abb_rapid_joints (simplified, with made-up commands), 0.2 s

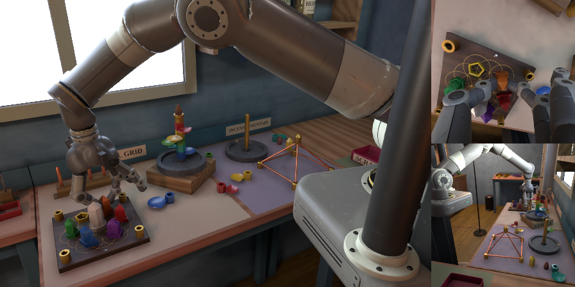R joints -75 54 -26 74 1 70 83, 410 555 56, 2 -7 -100, 56 -83 7, 15, tips 0 -22 175, 30 102 174, 0 16 177, -30 95 176. Torso joints 767. Camera -316 446 519, 88 -23 -42, -25 -97 -1
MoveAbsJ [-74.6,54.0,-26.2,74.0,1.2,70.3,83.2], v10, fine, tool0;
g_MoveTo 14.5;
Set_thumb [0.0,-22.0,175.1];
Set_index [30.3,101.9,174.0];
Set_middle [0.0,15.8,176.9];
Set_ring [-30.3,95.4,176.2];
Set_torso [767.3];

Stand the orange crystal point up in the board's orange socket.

MoveAbsJ [-74.5,54.4,-26.0,74.0,1.5,69.7,83.4], v30, fine, tool0;
g_MoveTo 0.2;
Set_thumb [0.0,-15.8,173.2];
Set_index [30.3,108.7,169.7];
Set_middle [0.0,6.7,173.7];
Set_ring [-30.3,95.3,176.2];
